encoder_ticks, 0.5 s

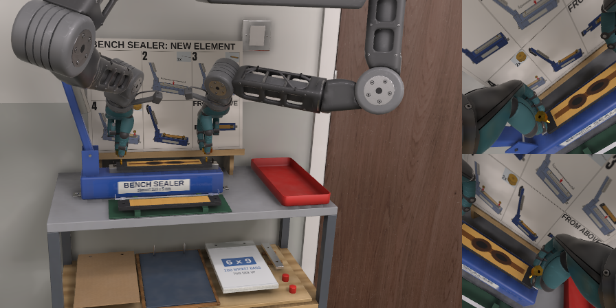R joints -14 3 -59 105 -42 -75 61, 263 74 120, -1 0 -100, 100 0 -1, 20, tips 15 30 124, 24 63 125, 6 66 125, -10 42 56. L joints -49 29 -4 129 -8 -45 32, 264 291 119, 0 9 -100, -100 0 0, 20, tips 15 -30 124, 24 -64 126, 6 -65 125, -10 -42 56. Torso joints 565. Base. Camera -1015 331 504, 93 -23 -29, -23 -97 4
1886,2086,1380,3240,1575,1193,2737,20,15,30,124,24,63,125,6,66,125,-10,42,56,1494,2373,2000,3514,1952,1537,2409,20,15,-30,124,24,-64,126,6,-65,125,-10,-42,56,565,0,0,2048

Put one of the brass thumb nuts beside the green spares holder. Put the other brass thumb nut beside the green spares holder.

1886,2085,1379,3243,1575,1190,2735,4,16,45,120,23,56,123,6,56,122,-10,43,55,1492,2374,2001,3518,1953,1534,2409,5,17,-47,119,22,-53,123,6,-57,122,-10,-42,57,565,0,0,2048
